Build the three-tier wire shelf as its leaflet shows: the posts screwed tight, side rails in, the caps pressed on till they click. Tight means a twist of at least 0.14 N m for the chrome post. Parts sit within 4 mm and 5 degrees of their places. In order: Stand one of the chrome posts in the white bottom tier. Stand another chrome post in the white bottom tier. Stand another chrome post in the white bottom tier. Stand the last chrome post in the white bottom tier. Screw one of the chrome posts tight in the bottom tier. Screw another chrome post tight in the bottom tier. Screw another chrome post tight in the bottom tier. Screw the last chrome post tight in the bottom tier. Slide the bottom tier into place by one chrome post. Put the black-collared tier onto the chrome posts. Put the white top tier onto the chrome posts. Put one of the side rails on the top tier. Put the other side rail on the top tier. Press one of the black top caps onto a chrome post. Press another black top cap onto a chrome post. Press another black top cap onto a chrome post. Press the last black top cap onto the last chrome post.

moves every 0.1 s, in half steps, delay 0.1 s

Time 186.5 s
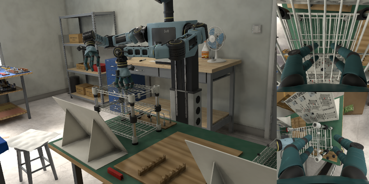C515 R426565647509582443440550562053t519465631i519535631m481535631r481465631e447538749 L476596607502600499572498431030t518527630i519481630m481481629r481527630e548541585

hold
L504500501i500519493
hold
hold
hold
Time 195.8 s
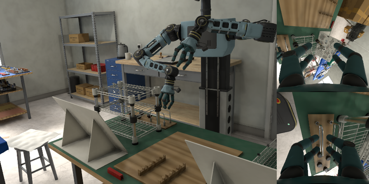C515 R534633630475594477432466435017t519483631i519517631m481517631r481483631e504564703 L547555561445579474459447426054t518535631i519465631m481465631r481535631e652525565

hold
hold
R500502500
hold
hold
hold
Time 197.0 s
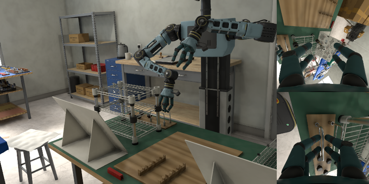C515 R533637629475594477432466435007t519488631i519512631m481512631r481489631e505565702 L547555561445579474459447426054t518535631i519465631m481465631r481535631e652525565

Rt500505500i500495500m500495500r500505500
Rt500501500i500498499m500498499r500503499
Rt500502498i500495497m500495497r500505497
hold
R501494502t500504499i500494498m500494498r500506498
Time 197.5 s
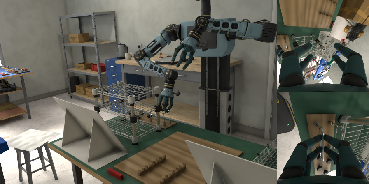C515 R533637629475594477432466435000t519493631i519507631m481508631r481493631e505565702 L547555561445579474459447426054t518535631i519465631m481465631r481535631e652525565

R501486502
R501472502
R503456501
R501440502
R501428502500498500500r500503499
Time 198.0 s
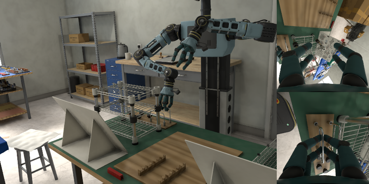C515 R533634629475594476432466435000t519494631i519506631m481504630r481497630e504564703 L547555561445579474459447426054t518535631i519465631m481465631r481535631e652525565

R492412502500494500500m500498499
R484394503500490500500e472452511
R474372504500482500500m500497499e466436517
R462354506500476500500
R454340506500470500500t500503499
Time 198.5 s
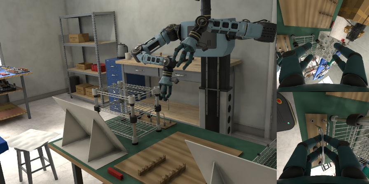C515 R531616629476594475435466432000t519494631i519505631m481504630r481496631e500556705 L547555561445579474459447426054t518535631i519465631m481465631r481535631e652525565

R448334508503466501500
R438338509503460501500i500496498r500504498
R423346510503452501500
R401362513500440500500r500505498
R376382514500430500500
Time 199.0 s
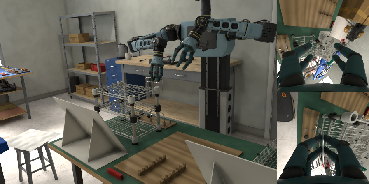C515 R520585630483594471453466419000t519495631i519505630m481505631r481495631e494540714 L547555561445579474459447426054t518535631i519465631m481465631r481535631e652525565

R356406516500420500500
R340434517500414500500
R332458518498410501500
R325478518498408501500
R325492516498408501500e489498453
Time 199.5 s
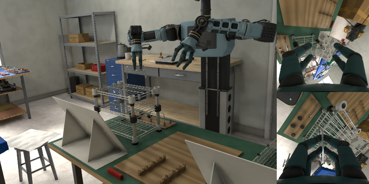C515 R493568633501594467500467406000t519495631i519505630m481505631r481496631e495532726 L547555561445579474459447426054t518535631i519465631m481465631r481535631e652525565

R323500517499408503500
R333508515499410503500
R347516515499416503500
R387524513499434503500
R433526509501460504500
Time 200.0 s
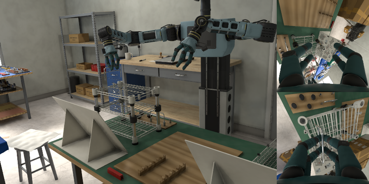C515 R458567636522593472555465424000t519495631i519505630m481505631r481496631e493531711 L547555561445579473459447426054t518535631i519465631m481465631r481535631e652525565

R475522506
hold
R503506503
R503502501501500504500
hold
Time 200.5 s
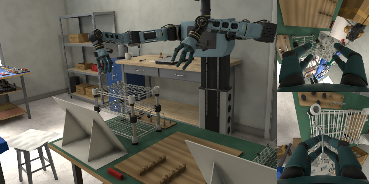C515 R450571637525594476567465435000t519495631i519505630m481505631r481496631e493530701 L547555561445579474459447426054t518535631i519465631m481465631r481535631e652525565

hold
R504498501
hold
R507498502
R506500500
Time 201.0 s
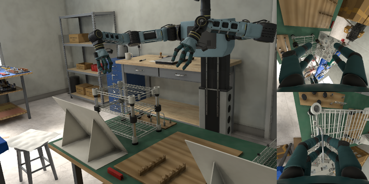C515 R449572637524594476568466435000t519495631i519505630m481505631r481496631e493531701 L547555561445579474459447426054t518535631i519465631m481465631r481535631e652525565

R510502497
R511506494
R513510494
R511512496
R508512499
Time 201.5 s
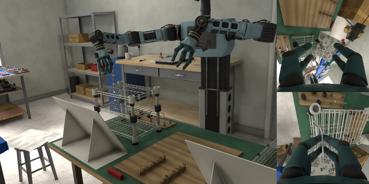C515 R450573636524594476568466435000t519495631i519505630m481505631r481496631e493531702 L547555561445579474459447426054t518535631i519465631m481465631r481535631e652525565

R506510500
R504506501
hold
hold
hold
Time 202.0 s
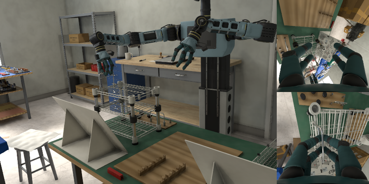C515 R451575636524594476568466435000t519495631i519505630m481505631r481496631e493532702 L547555561445579474459447426054t518535631i519465631m481465631r481535631e652525565

hold
hold
hold
R505498503
hold
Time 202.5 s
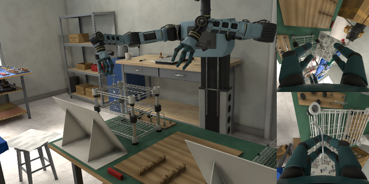C515 R451575636524594476568466435000t519495631i519505630m481505631r481496631e493532702 L547555561445579474459447426054t518535631i519465631m481465631r481535631e652525565

hold
R504498501
hold
hold
R504500501
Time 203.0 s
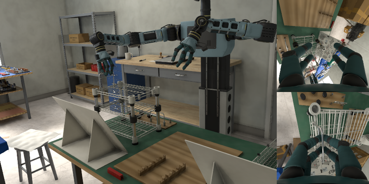C515 R451575636524594476568466435000t519495631i519505630m481505631r481496631e493532702 L547555561445579474459447426054t518535631i519465631m481465631r481535631e652525565

R504504501
R504506501
R504510501
R504512501
R505514503
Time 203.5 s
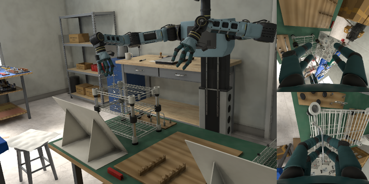C515 R451576636524594476568466435000t519495631i519505630m481505631r481496631e493533702 L547555561445579474459447426054t518535631i519465631m481465631r481535631e652525565

R505514503
R503514501
R503514501
R503516501
R504516501
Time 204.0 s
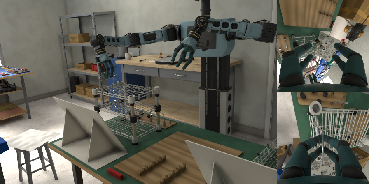C515 R451579636524594476568466435000t519495631i519505630m481505631r481496631e493534703 L547555561445579474459447426054t518535631i519465631m481465631r481535631e652525565

R504512501
R504508501
hold
hold
hold
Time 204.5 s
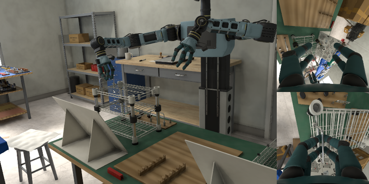C515 R451582636524594476568466435000t519494631i519506630m481505631r481495631e493535703 L547555561445579474459447426054t518535631i519465631m481465631r481535631e652525565

hold
Rt500500499i500499499m500499499r500501498
Rt500493499i500506500m500506499r500494499
Rt500489500i500511501m500511500r500489500
Rt500490500i500511500r500489500
Ri500508500
Ri500504500m500504500
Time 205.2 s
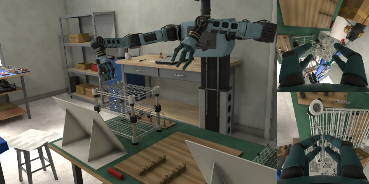C515 R451582636524594476568466435013t519485631i519514631m481514631r481486631e493535703 L547555561445579474459447426054t518535631i519465631m481465631r481535631e652525565

hold
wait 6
R503496501
R501488504
R500476506
R501456508500502500500
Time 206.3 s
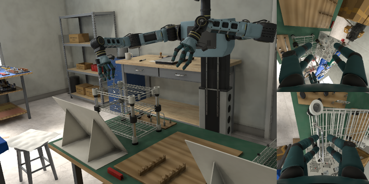C515 R451581636524594476568466435019t519482631i519518631m481518631r481482631e493535703 L547555561445579474459447426054t518535631i519465631m481465631r481535631e652525565

R507438508502508499500
R546430500505530503500e495480544
R594434491509556503500
R639458483512580505500
R669484478511594503500
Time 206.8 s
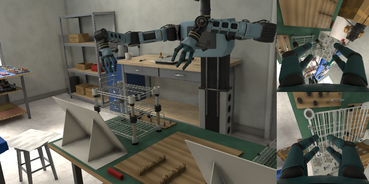C515 R458570636518595476555470422019t519482631i519518631m481518631r481482631e493532709 L547555561445579474459447426054t518535631i519465631m481465631r481535631e652525565

R678518473509600501500
R678546471505600503500
R671570471501596502500
R665586473496592501500
R656600476494588500500e502540466
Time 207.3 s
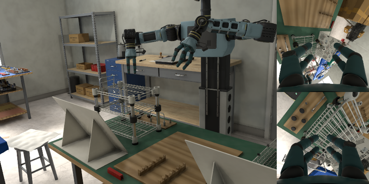C515 R490576630497597476496475403019t519482631i519518631m481518631r481482631e494534720 L547555561445579474459447426054t518535631i519465631m481465631r481535631e652525565

R648612478490582501500e505550448
R638622479488576502500
R627630478488570502500
R611638479488564502500
R593642481488554502500
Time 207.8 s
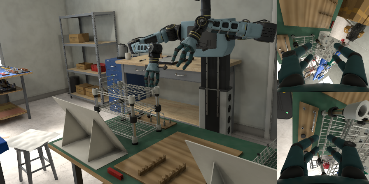C515 R517599626482595476447470420019t519482631i519518631m481518631r481482631e495544710 L547555561445579474459447426054t518535631i519465631m481465631r481535631e652525565

R562642483490538503500
R531634484494522502500e533562466
R507608489
R498578492
R495546497
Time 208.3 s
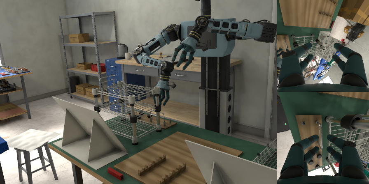C515 R526625622475594477432466435019t519482631i519518631m481518631r481482631e502559700 L547555561445579474459447426054t518535631i519465631m481465631r481535631e652525565

hold
hold
hold
hold
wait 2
R499500503
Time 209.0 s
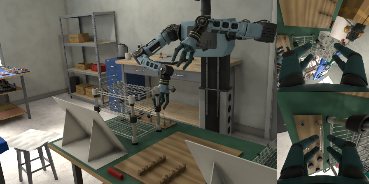C515 R526629621475594476432466435019t519482631i519518631m481518631r481482631e503561700 L547555561445579474459447426054t518535631i519465631m481465631r481535631e652525565

hold
R499500503
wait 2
R498506501
R497514499
R494526495
R493536492
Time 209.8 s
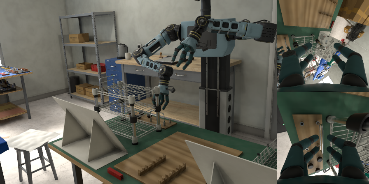C515 R525630621475594476432466435019t519482631i519518631m481518631r481482631e503561700 L547555561445579474459447426054t518535631i519465631m481465631r481535631e652525565

R491534492
R494526494
hold
hold
hold
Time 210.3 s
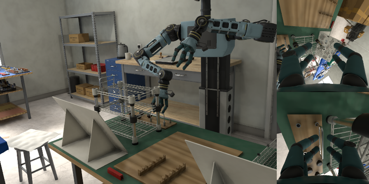C515 R523636620475594477432466435019t519482631i519518631m481518631r481482631e504563699 L547555561445579474459447426054t518535631i519465631m481465631r481535631e652525565

hold
R501500502500502500500t500505500i500495500m500495500r500505500
hold
Rt500505500i500495500m500495500r500505500
Rt500505500i500495500m500495500r500505500
Rt500505500i500495500m500495500r500505500
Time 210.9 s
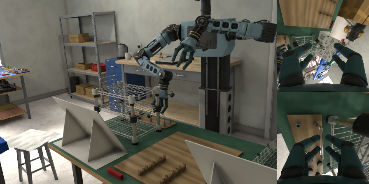C515 R523636620475594477432466435010t519487631i519514631m481514631r481486631e505563699 L547555561445579474459447426054t518535631i519465631m481465631r481535631e652525565

Rt500505500i500495500m500495500r500505500
Rt500505500i500495500m500495500r500505500
Rt500501500i500499500m500495500r500505500
Rt500502499i500497499m500497499r500502499
Rt500504498i500493497m500494497r500505497
R501498502
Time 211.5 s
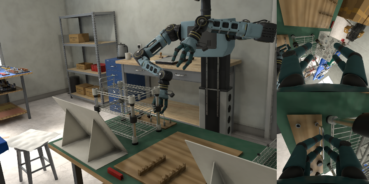C515 R523636620475594477432466435002t519491632i519510632m481510632r481492632e505563699 L547555561445579474459447426054t518535631i519465631m481465631r481535631e652525565

R501492502i500494497
R501482502m500495498
R501464502m500496498
R503448501r500505498
R503432501e484472501
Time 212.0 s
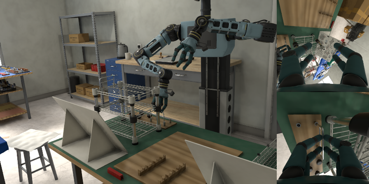C515 R523634620475594477432466435001t519492631i519509631m481509631r481491631e504563699 L547555561445579474459447426054t518535631i519465631m481465631r481535631e652525565

R503420503500498500500
R506400506500496500500
R507380508500492500500
R512358511500488500500
R513342515500486500500e475442500
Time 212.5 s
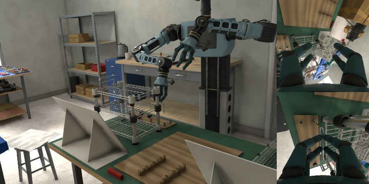C515 R524615620476594475433466434001t519492631i519509631m481509631r481491631e500557700 L547555561445579474459447426054t518535631i519465631m481465631r481535631e652525565

R515330514501482502500e475436493
R514326510503476501500e477430486
R505328494503460501500
R494338475502442499500
R477366448502422499500
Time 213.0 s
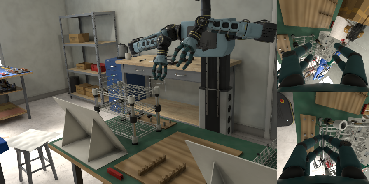C515 R526582621480594472446465423001t519492631i519509631m481509631r481491631e496544700 L547555561445579474459447426054t518535631i519465631m481465631r481535631e652525565

R463400424500404500500
R450438403500390500500
R441470387498382501500
R435492376498378501500
R434506372496376499500
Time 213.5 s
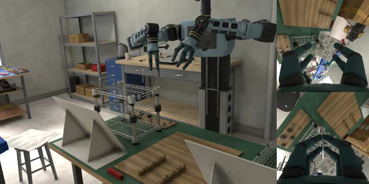C515 R518566604503595467506467406001t519492631i519509631m481509631r481491631e495537694 L547555561445579474459447426054t518535631i519465631m481465631r481535631e652525565

R436516378496382499500
R444524390496396499500
R464528425496428501500
R482528462497460503500
R494520489
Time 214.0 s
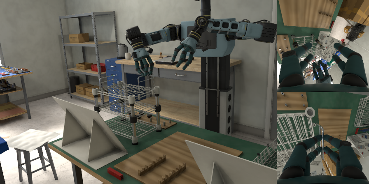C515 R508570583525594477565465432001t519492631i519509631m481509631r481491631e504534672 L547555561445579474459447426054t518535631i519465631m481465631r481535631e652525565

hold
hold
hold
hold
hold
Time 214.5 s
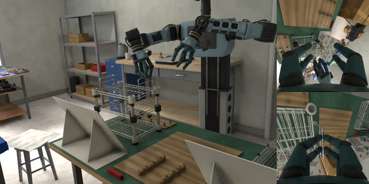C515 R507572582525594477568466435001t519492631i519509631m481509631r481491631e505534670 L547555561445579474459447426054t518535631i519465631m481465631r481535631e652525565

R499500504
R498500507
R496502508
R498504507
R499506504
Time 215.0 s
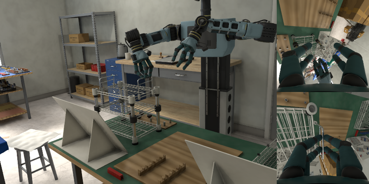C515 R507572582525594477568466435001t519492631i519509631m481509631r481491631e505534670 L547555561445579474459447426054t518535631i519465631m481465631r481535631e652525565

R501508504
R501510504
R501512504
R501514504
R503514503
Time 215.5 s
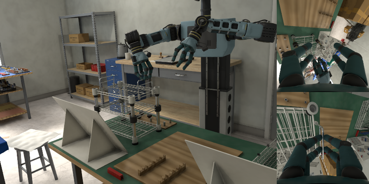C515 R506574583525594477568466435001t519492631i519509631m481509631r481491631e505535670 L547555561445579474459447426054t518535631i519465631m481465631r481535631e652525565

R503516501
R503516501
R501516502
R501514504
R501510504
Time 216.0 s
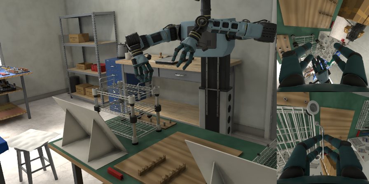C515 R506578582525594477568466435001t519492631i519509631m481509631r481491631e505537670 L547555561445579474459447426054t518535631i519465631m481465631r481535631e652525565

hold
hold
hold
hold
Re507510496
Re513524489
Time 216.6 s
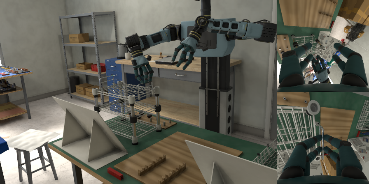C515 R506579583525594477568466435001t519492631i519509631m481509631r481491631e505538671 L547555561445579474459447426054t518535631i519465631m481465631r481535631e652525565

Re522540484
Re527546481
Re531546480
hold
Re519520488
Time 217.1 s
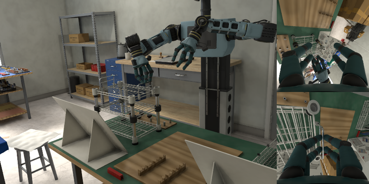C515 R506579582525594477568466435001t519492631i519509631m481509631r481491631e509544669 L547555561445579474459447426054t518535631i519465631m481465631r481535631e652525565

hold
hold
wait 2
Ri500496499m500497499r500503499
Rt500501500i500499500m500499500r500501500
Rt500499500i500501500m500501500r500499500
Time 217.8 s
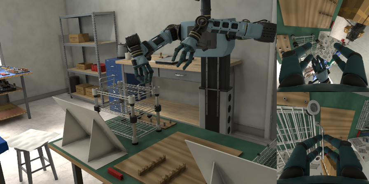C515 R506579583525594477568466435001t519492631i519509631m481509631r481491631e511547667 L547555561445579474459447426054t518535631i519465631m481465631r481535631e652525565

Rt500497500i500503500m500503500r500497500
Rt500495500i500505500m500505500r500495500
Rt500484500i500515500m500515500r500485500
Rt500483500i500516500m500516500r500484500
hold
